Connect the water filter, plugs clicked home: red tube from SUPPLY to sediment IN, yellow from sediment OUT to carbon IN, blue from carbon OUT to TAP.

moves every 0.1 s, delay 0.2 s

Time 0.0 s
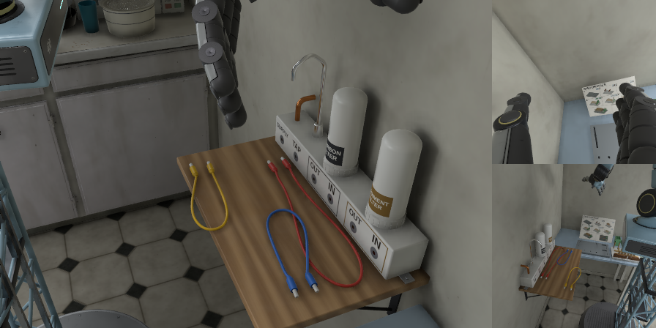C537 R515543356547541421413537468152t500408676i530590678m500590678r470590678e420418423

hold
Ri500503499r500503499
Ri500513494r500513494
Ri500520490r500520490
Ri500528483r500528483
Ri500522485r500522485
Ri500512490r500512490
Ri500506494r500506494
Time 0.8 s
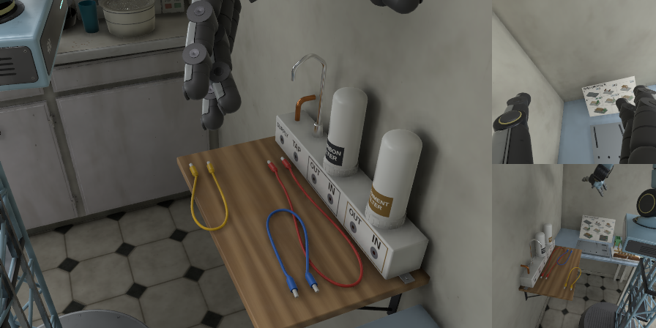C537 R515543356547541421413537468152t500407676i530615665m500590678r470615665e420418423

Ri500504496r500504496
Ri500505495r500505495
R501504504499499502500t500504500m500497500
R502510510499497505500t500507500m500493500
R505520518497494509500t500510500m500490500
R507528525496492512500t500511500m500490500
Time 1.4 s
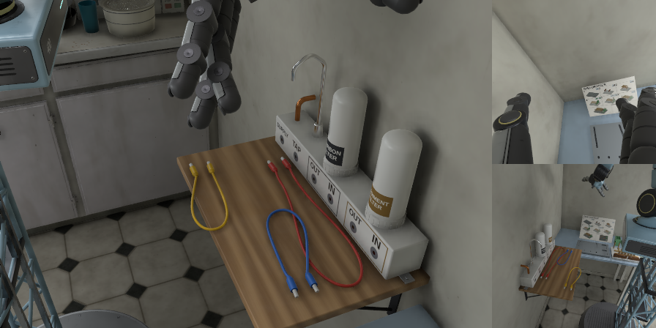C537 R515543356547541422413537467152t500408676i530620661m500589678r470620661e420418422

R508535531495491515500t500510499m500490499
R508537533495490516500t500508499m500490499
R507538534496489516500t500506499m500489499
R506538534497488516500t500506500m500489500
R505538534497488517500t500507500m500489500
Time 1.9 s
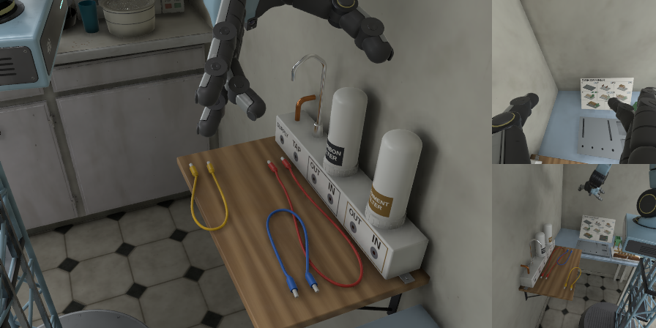C537 R518557369548546425413515454126t500423676i530619662m500573678r470619662e433422419

R504539534497488517500t500508500m500489500
R504538534497488516500t500508500m500489500
R503538534498488516500t500509500m500489500e533518497
R502537534498488516500t500509500m500488498e531518498
R501537534498487516500t500509500m500488493e530518500
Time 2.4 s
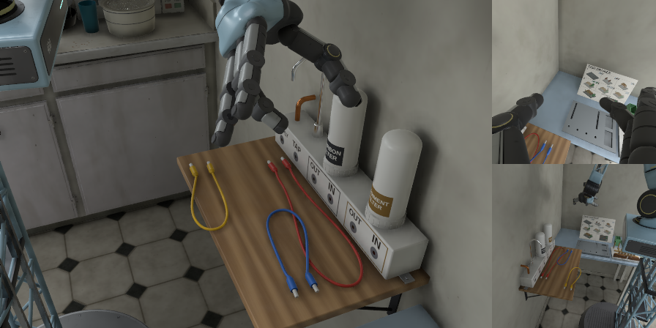C537 R520577386548555431424488437101t500432676i530619662m500556678r470619662e450430417

R501536534499487516500t500509500m500488488e529518503
R501535534499486515500t500509500m500489485
R500535534499486515500t500509500m500490489
R498535534499486515500t500509496m500490494
R497534535500486515500t500510491m500490498
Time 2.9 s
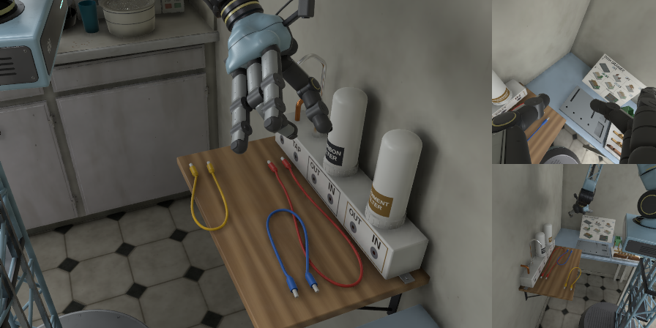C537 R521595403546565440446467423069t500444676i530619662m500537666r470619662e466439418

R497534535500486514500t500511486m500490499
R496533534501485514500t500511485m500495500
R496533534501485514500t500511489m500495500e521519507
R495531534501485514500t500509494e520519507
R493531535501485514500t500507499e520520508
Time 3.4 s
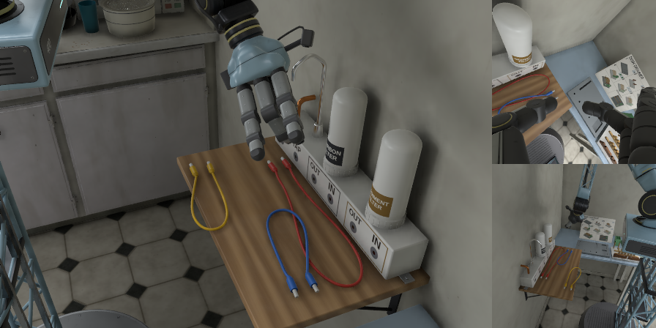C537 R519613421542576449476455414039t500461663i530619662m500523660r470619662e479450423

R493530535501484513500t500506501
R492530535502484513500t500506501
R492529535502484513500t500506500
R491528535503484513500t500505500
R490528535503484512500t500500499m500499500
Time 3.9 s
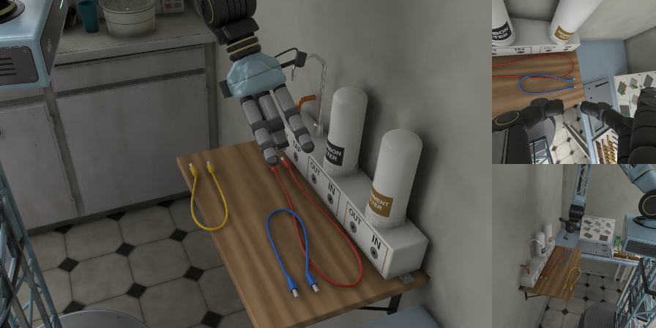C537 R516628438535585460511454412025t500472658i530619662m500520660r470619662e489460428

R489527535503484512500t500503498i500503497m500493497r500503497e515520510
R488526535503483512500t500501500i500505495m500500501r500505495
R487525535504483511500t500502500i500505495m500498499r500505495
R487525536505483511500t500501501i500505496m500503501r500505496
R486524536505484511500
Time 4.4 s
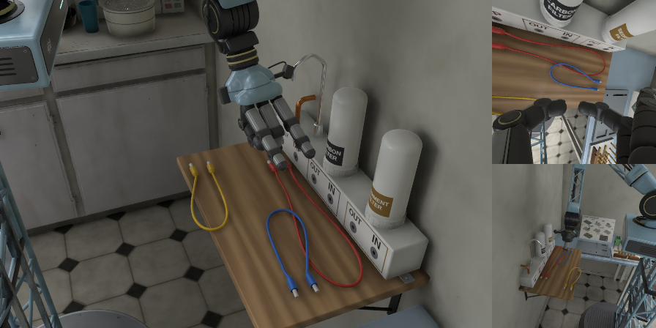C537 R510642456525593472544464418017t500476657i530618663m500517659r470618663e497470435

R486522536505484511500i500505496r500505496e511519511
R484521536506483511500t500501500i500504496r500504496
R484521535506483510500
R483521535507483510500i500503497r500503497
R484521535507484510500i500504496r500504496
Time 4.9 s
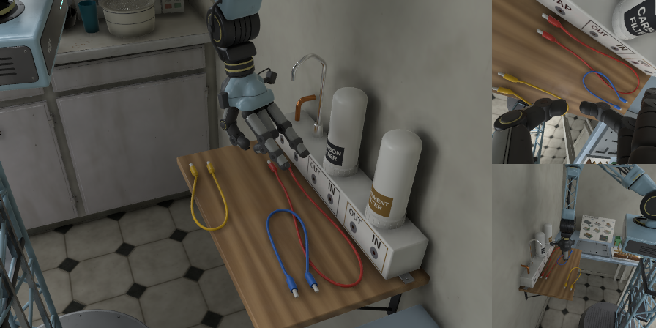C537 R503654475513598485571481433019t500477658i530622659m500519659r470622659e503479442

R486521533506484509500e510522512
R491523527506486507500i500505496e510524509
R497525521505488505500r500503497e511526506
R502525514504490504500i500503497
R504523510503492502500
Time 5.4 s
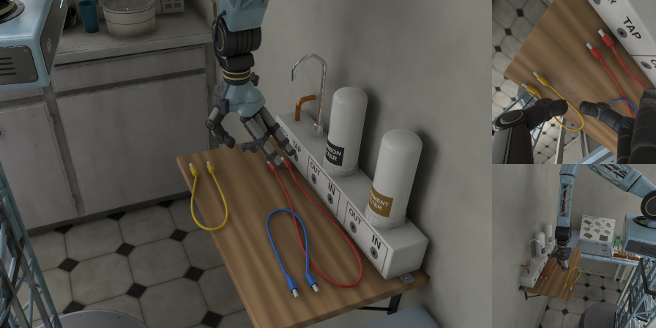C537 R495665491499600497589499455018t500478658i530622659m500519660r470622660e508490450

R504517505503495501500r500503497
R503509502
hold
Rr500503497
hold
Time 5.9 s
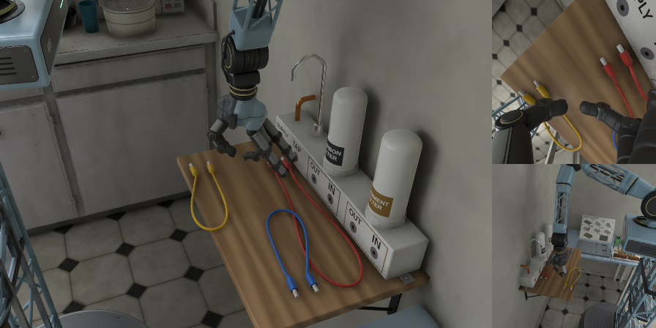C537 R496675496495600502594505465018t500478658i530625656m500519660r470620661e511499451

Rr500503497
Rr500503497
R500501500500499500500r500503497
R503507499498497500500r500503497
R507513497497494501500
R511519497496492501500e504517510
R511522496495491501500e505521509
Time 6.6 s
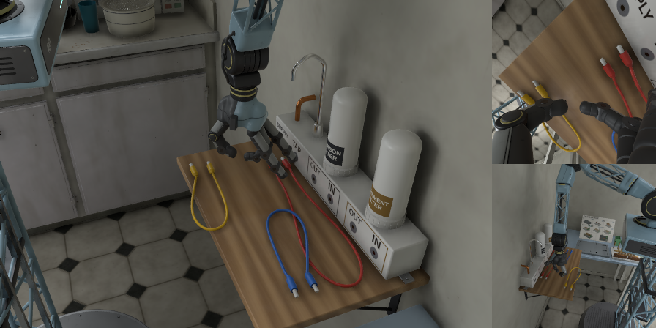C537 R497676496495600501594505467018t500478658i530625656m500519660r470616664e511500452

R509521496496494500500r500506495e505521507
R505518498498496500500
R502515500
R499513500r500505496
R492507498500500501500r500505496
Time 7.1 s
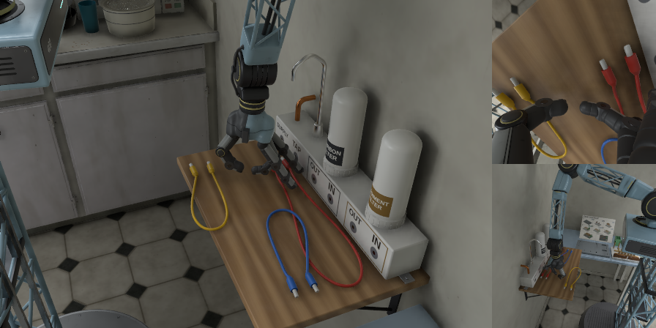C537 R501686494494600494597505478018t500478658i530625656m500519660r470617663e514509456

R484500494501500502500r500505496
R476495490501500504500i500499501r500502498
R472494488501500505500r500503497
R470494488501501506500
R470494488502501506500
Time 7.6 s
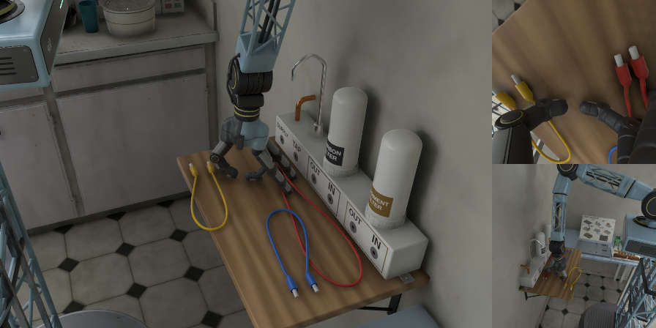C537 R495689492491599495597508478018t500478658i530625656m500519660r470623659e514512456

R473495489502500506500
R478494491501500504500
R488486496500502502500
R497475499500505501500
R504466501501509500500
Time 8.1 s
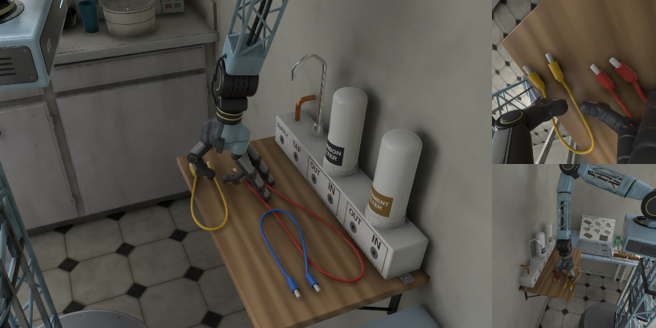C537 R482686487483598497596516478018t500478658i530625657m500519660r470625656e514510451

R506466501502512499500e491468479
R506476501505514497500e495483464
R505488500508516496500e500501448
R505495498509517495500e502513439
R505497498510517495500e500517440
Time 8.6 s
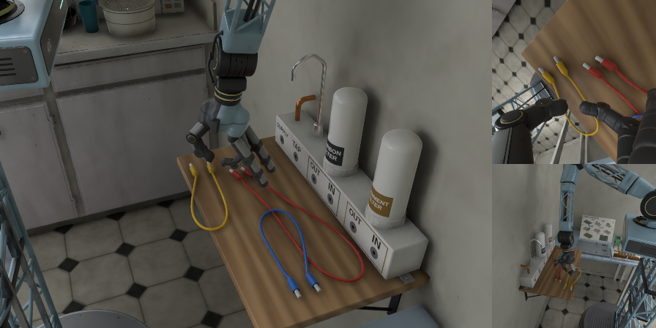C537 R483672487485599503592515464018t500478658i530625657m500519660r470625656e511497442

R505497501510517495500e498521439
R505497502510517495500e496525439
R505497501510517494500e494528440
R505497500510517494500e491532442
R505497501509517495500e488538439
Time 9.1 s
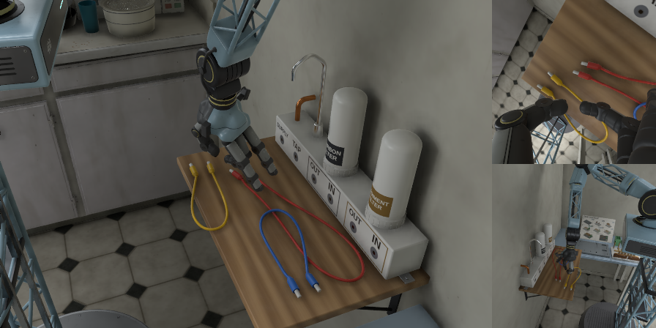C537 R487669488497598521579515441018t500478658i530625657m500519660r470625656e511505414

R506498501509518495500e485545438
R506499501508519496500
R507499502508519497500
R507500503506520499500
R507501502505520500500
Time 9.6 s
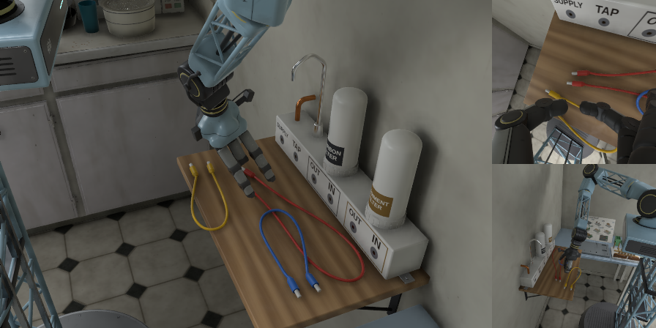C537 R491667489514593533559519422018t500478658i530625657m500519660r470625656e506522386

R507501502503520501500
R508502502502520503500
R508503503500520505500
R508504503499519507500e501516502
R507505502498518509500
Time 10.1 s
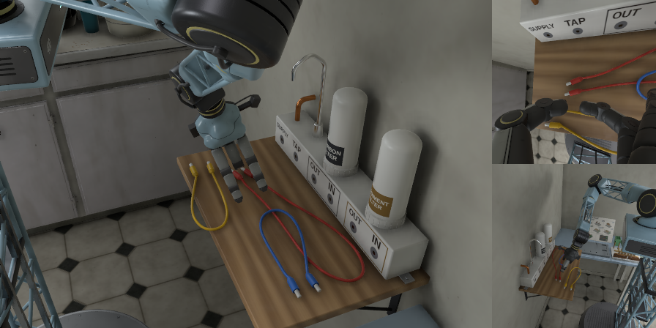C537 R495667489525591533529526408018t500478658i530625657m500519660r470625656e500539374

R508505501498517510500
R508505502497516511500
R508505502496515512500
R508506502496515513500e508498515
R508507501496515513500e507500514
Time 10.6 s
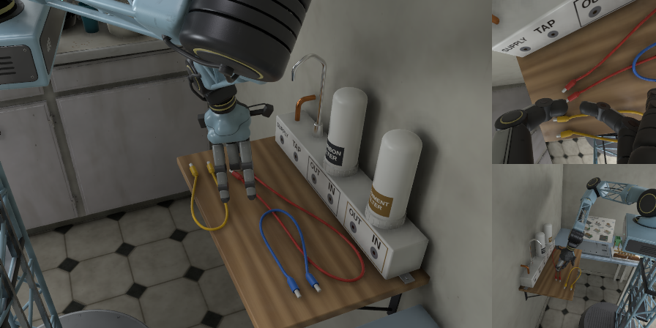C537 R498670490519595523495525403018t500478658i530625657m500519660r470625656e502543377

R508507500496514513500e507499514
R508507500495514513500e507501514
R509506501495514514500e505505510
R508507501496515514500e504507508
R508507500496514513500e503510507
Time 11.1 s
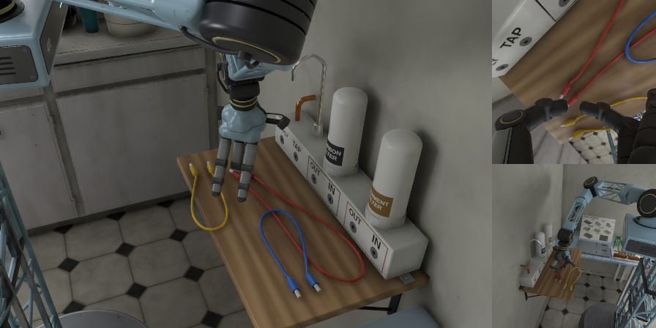C537 R502673490501599513466513407018t500478658i530625657m500519660r470625656e506543384

R507508500496514512500e502513506
R505509500497512509500e501513504
R502510500499509505500e500510502
R500508500500505502500
hold
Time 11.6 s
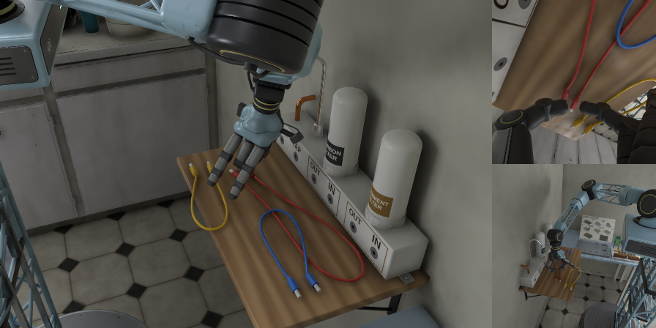C537 R504677491482598509443497418018t500478658i530625657m500519660r470625656e507548387

R501501500500501500500
hold
R500500500
hold
hold
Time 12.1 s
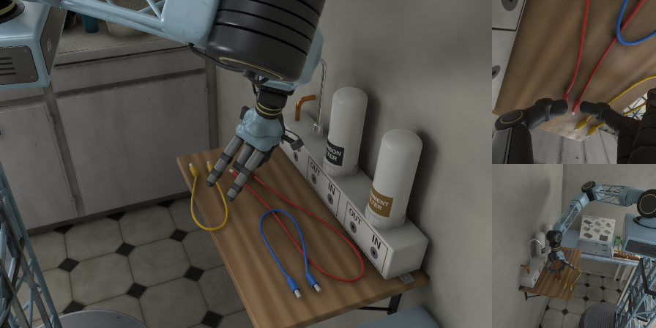C537 R504679491480598510439496421018t500478658i530625657m500519660r470625656e507550387

R501504501500503500500
R502509502500506500500
R503515503501510501500
R503517503501511501500
R502518502501510500500
R501516502500506500500
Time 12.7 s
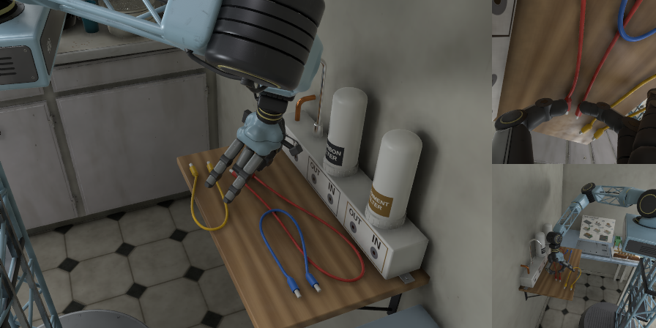C537 R505683492480597512432495427018t500478658i530624657m500519660r470625656e506552387

R500515501500503500500
R501513501
R500509500
Rt500503501m500496500
Ri500498502m500501501
